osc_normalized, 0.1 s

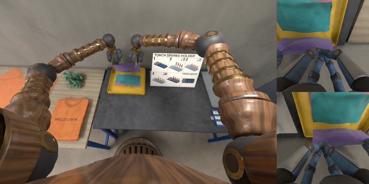R 831 51 152, 28 6 -96, 66 71 24, 2, tips 0 -9 181, 8 0 183, -5 13 184, -12 2 180. L 830 219 150, 28 0 -96, -68 71 -20, 0, tips 0 11 180, 11 3 181, -1 -7 183, -13 -1 180. Base. Camera 108 4 848, 51 2 -86, 3 -100 0

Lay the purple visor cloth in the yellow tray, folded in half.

[-0.028, 0.002, -0.047, 0.004, -0.028, 0.002, 1.00, 0.000, 0.000, 0.000, 0.000, 0.000, 0.000, 0.000, 0.000, 0.000, 0.000, 0.000, 0.000, -0.027, 0.002, -0.046, 0.000, -0.033, 0.006, 1.00, 0.000, 0.000, 0.000, 0.000, 0.000, 0.000, 0.000, 0.000, 0.000, 0.000, 0.000, 0.000, 0.000, 0.000, 0.000]
